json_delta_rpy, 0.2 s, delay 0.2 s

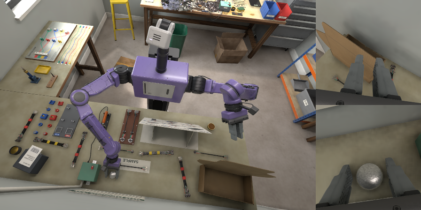R 647 -209 20, 67 1 -74, 2 -100 0, 57. L 422 385 439, 72 34 -60, 42 -91 0, 20. Base. Camera 661 28 1057, -48 -2 -88, -14 99 6

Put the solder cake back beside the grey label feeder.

{"right": {"grip": 0.56}}
